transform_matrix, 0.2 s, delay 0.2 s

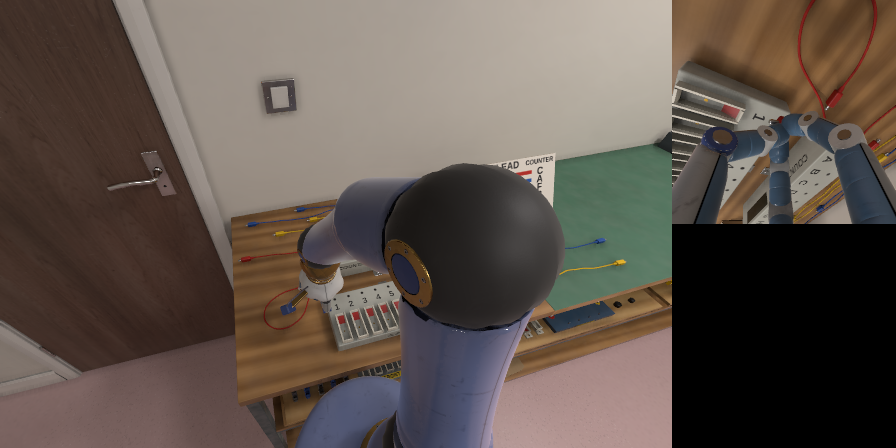R 406 60 900, 25 -4 -97, 97 3 25, 0, tips 0 -3 141, 10 1 145, -10 1 145. Base. Head -15 44. Camera 20 129 1509, 70 -19 -69, -26 -97 0
matrix: -0.018 0.968 0.252 0.406 0.999 0.028 -0.036 0.060 -0.042 0.251 -0.967 0.900; gripper: 0.000; thumb: 0.000 -0.003 0.141; index: 0.010 0.001 0.145; middle: -0.010 0.001 0.145
base: 0.000 0.000 0.000
head: -0.264 0.766

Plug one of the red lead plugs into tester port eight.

matrix: 0.395 0.885 0.245 0.400 0.907 -0.333 -0.258 0.116 -0.147 0.325 -0.934 0.888; gripper: 0.016; thumb: 0.000 0.008 0.133; index: -0.017 -0.010 0.124; middle: 0.018 -0.010 0.123
